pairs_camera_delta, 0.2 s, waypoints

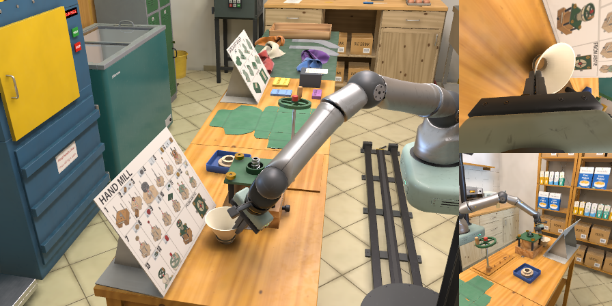R 24 208 1309, -35 61 72, -62 -72 31, 2. Base. Camera 851, -2 -89 -46

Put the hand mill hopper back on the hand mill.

position x=-2 y=-62 z=-32 grip=-2 | base forward=+0 left=+0 turn_left=+0.0
